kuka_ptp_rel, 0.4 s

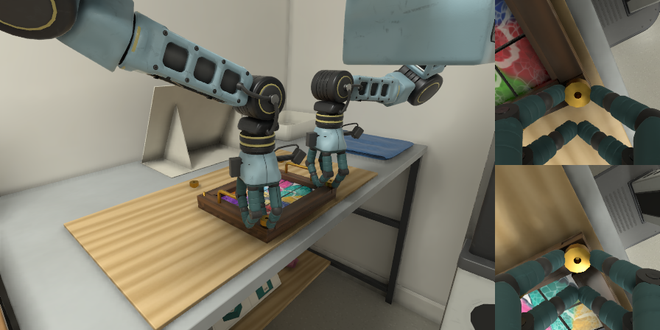R joints 19 41 -71 131 -148 96 104, 239 -103 56, 0 0 -100, -89 46 0, 19, tips 19 -17 131, 19 17 131, -19 7 127, -19 -6 127. L joints 77 44 -126 134 -131 67 -105, 240 137 55, 0 0 -100, -89 46 0, 18, tips 19 17 131, 19 -17 131, -19 -7 127, -19 7 127. Torso joints 789. Base. Camera -76 490 332, 65 -68 -34, -72 -69 -1

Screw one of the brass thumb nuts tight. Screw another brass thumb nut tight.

R: PTP_REL {A1 0.29, A2 0.03, A3 0.34, A4 0.95, A5 0.52, A6 0.95, A7 0.30}
R: GRIP(21.8)
R: SET_thumb({thumb_x 0.0, thumb_y -6.7, thumb_z 1.1})
R: SET_index({index_x 0.0, index_y 10.3, index_z 2.7})
R: SET_middle({middle_x 0.0, middle_y 4.4, middle_z 1.0})
R: SET_ring({ring_x 0.0, ring_y -4.2, ring_z 1.3})
L: PTP_REL {A1 0.70, A2 0.29, A3 0.38, A4 1.07, A5 0.70, A6 0.73, A7 0.14}
L: GRIP(21.4)
L: SET_thumb({thumb_x 0.1, thumb_y 6.8, thumb_z 1.2})
L: SET_index({index_x 0.0, index_y -9.7, index_z 2.6})
L: SET_middle({middle_x 0.0, middle_y -4.8, middle_z 1.1})
L: SET_ring({ring_x 0.0, ring_y 4.0, ring_z 0.5})
